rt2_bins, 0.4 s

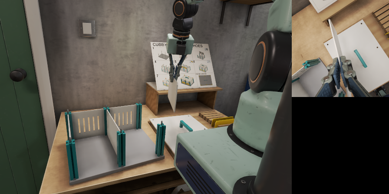R 505 -40 288, 30 -9 -95, -31 -95 0, 3. Base. Camera -166 328 453, 89 -32 -33, -32 -95 4

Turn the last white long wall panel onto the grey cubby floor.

0 105 186 141 129 127 184 255 128 128 128
